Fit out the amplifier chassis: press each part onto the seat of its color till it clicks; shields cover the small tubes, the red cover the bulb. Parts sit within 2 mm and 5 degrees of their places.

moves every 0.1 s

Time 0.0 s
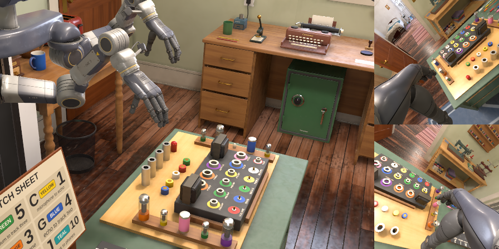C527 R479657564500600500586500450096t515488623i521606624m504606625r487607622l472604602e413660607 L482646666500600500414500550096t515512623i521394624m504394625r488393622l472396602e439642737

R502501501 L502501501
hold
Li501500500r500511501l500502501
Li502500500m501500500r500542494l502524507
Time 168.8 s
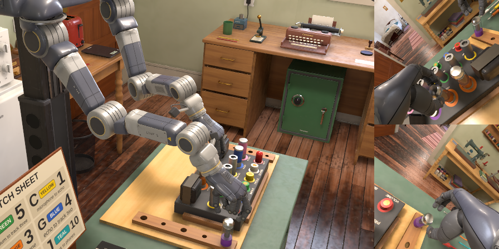C527 R539697505500600500593500463045t515517624i524577626m506577626r490540566l479539560e456660553 L528698578502600498413502549023t515472623i524434625m505434624r490457556l479459552e473675654

hold
hold
L502513501t504468487i498517494m501515494
L503506500t503473490i498514496m501513496
L504502499t503476492i498513497m501511497
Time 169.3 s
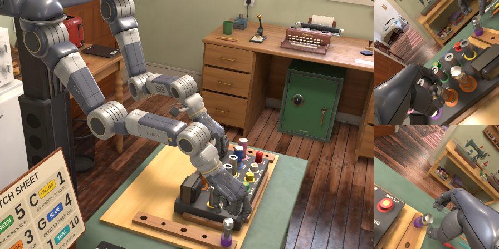C527 R539698505500600500593500463045t515517624i524577626m506577626r490540566l479539560e456660553 L528698578501600499413501549023t515472624i525434625m506434624r490457556l478458551e473675654

L503498499t502478493i498511497m500510497
L503498499t502479494i498510497m500509497
Lt501480494i498509497m500508497
Lt501481494m500507497
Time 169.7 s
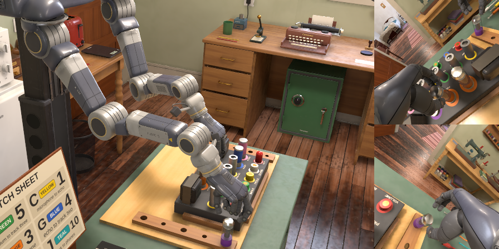C527 R539698505500600500593500463045t515517624i524577626m506577626r490540566l479539560e456660553 L528697578500600500413500549025t515474624i524434625m506434625r490457556l478458551e474674653

Lt501481495i498508498
R504503499 Lt501486496i499506498m500505498
R504508499 Lt500495499i500502499m500502499
R503514499t500504501i500495500m500495500 L503500499t500501500i500499500m500499500
R503521499t500505501i500494500 L503501499t500502500i500498500m500498500
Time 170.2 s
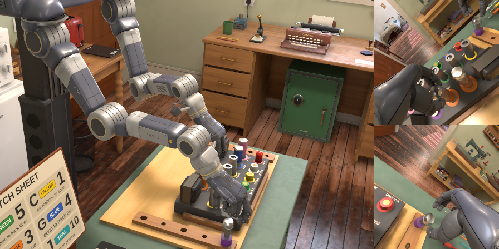C527 R539700505500600500593500463043t515518624i524576626m506576626r490540566l479539560e455661554 L528697578500600500413500549027t515475624i525433625m506433625r490457556l478458551e474674653

R504526498t500505500i500494500m500494500 L502501499t500502500i500497500m500497500
R505523498t500506500i500494500m500494500 L502496499t500503499i500496500m500496500
R505516498t500506500i500494500m500494500 L502488500t500504499i500496500m500496500r500502502l500501502
R505510498t500505500i500494500m500494500 L501479503500499501500t500507500i500492500m500492500r500501504l500501503
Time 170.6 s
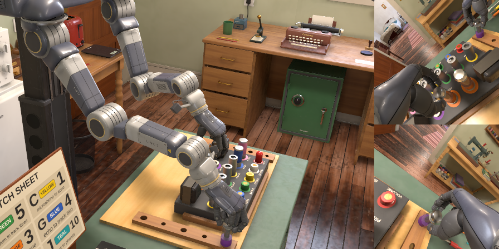C527 R539708505500600500593500463030t515524625i524569626m506569626r490540566l479539560e455661554 L529695578501600500413501549034t515478624i524430625m506429625r490457556l478458551e474674652

Rt500500499i500499500m500494500 L499473509i499493500r500503504l501502506
R504505499t500505499i500497499m500498499 L496477523501499500500r500501506l500501504
Rt501512497i499495498m500497498r500500498l500500498 L493486536501498500500r500500504
R504498499t501517496i499493498m500496497r500500497 L491496545500497501500r500500504l500500502
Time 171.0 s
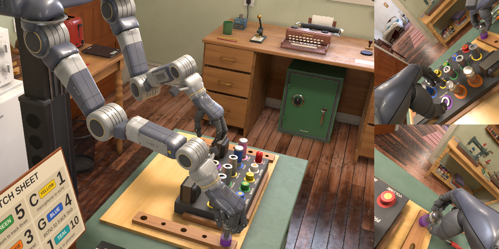C527 R539709505500600500593500463027t515524625i524566626m506566626r490540566l479539560e455662554 L527684585501600500412500547047t515484624i524422625m506422625r490460562l478460556e473675655

R504488500t501517496i499492498m500494498l501500497 L490504549500497501500
R504474504500499500500r500500497 L490510549501498500500r500500502
R503463511t502515496r500500497l501501498 L490514549501498500500r500500502l500500501
R502461521500498500500l501500498 L490516548501497501500
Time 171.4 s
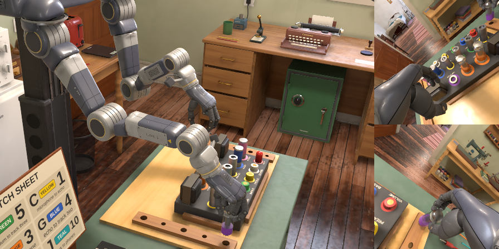C527 R539697508500600500593500464025t514526624i524566626m507566625r491540562l479540556e455662555 L521686610500600500410501543047t515485624i523422625m506422625r490459565l478460558e462681668

R501465529m499493497r500500497l500500498 L490518547500497501500
R501469536500498500500 L490520547500497500500l501501501
R501473539r500500497l500500498 L491522545501498500500
R501477541501498501500 L493522538501498500500
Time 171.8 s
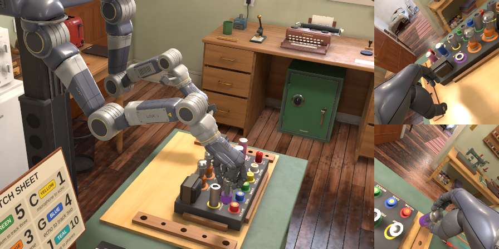C527 R538684521501600499594499466025t515526624i525566626m506566625r491540559l479540554e454665560 L516692629500600499408500539047t515485624i523422625m506422625r490460566l479461559e444683681

R501480543501498501500 L494522530501498500500
R501483545i498491498r499501499l500501499 L497519519
R500485546500498500500 L499514509500499500500
R500487546 L501509503
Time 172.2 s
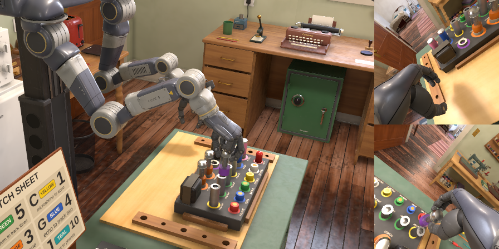C527 R537673544501600499595499469025t515526624i524566626m506566625r490540557l479540552e454667567 L514701641500600500407500537047t515485624i523422625m506422625r490460566l479461559e434682686

R500490547501498501500r500501499l500501499
R501493548501498501500
R501496548500498501500
R500500548500498500500m500494498r500502499
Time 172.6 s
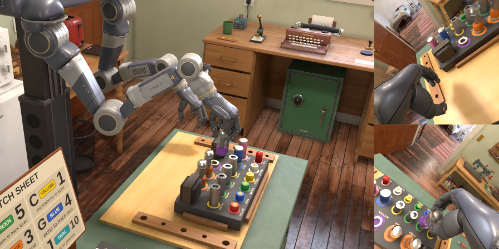C527 R536669566500600500596500472025t515526624i524566626m506566625r490541556l478541551e455667574 L514701641500600500407500537047t515485624i523422625m506422625r490460566l479461559e433682686

R499504548
R499511547501498500500
R500519544 L501502499
R501529533500498501500
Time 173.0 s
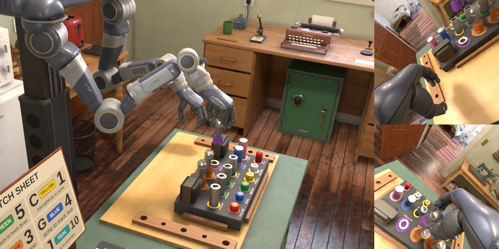C527 R535673587500600500597500474025t515526624i524566626m506566625r490543556l478541551e452670580 L514701641500600500407500537047t515485624i523422625m506422625r490460566l479461559e433682686

R502537522
R502539510500499500500
R502536503
R502527499
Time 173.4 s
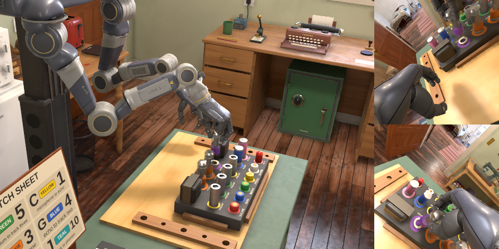C527 R534687593500600500597500476025t515526624i524566626m506566625r490543556l478541551e446674581 L514701641500600500407500537047t515485624i523422625m506422625r490460566l479461559e433682686

R502517499
R503509499
R503504499
hold
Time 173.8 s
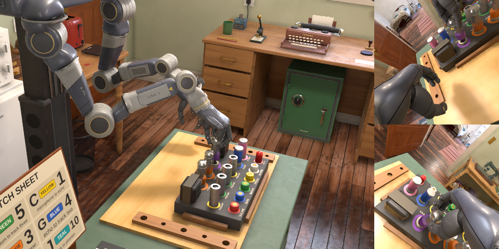C527 R534693593500600500597500476025t515526624i524566626m506566625r490543556l478541551e444675581 L514701641500600500407500537047t515485624i523422625m506422625r490460566l479461559e433682686

hold
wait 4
R503504500501500499500
R503506499
R502510499501500499500
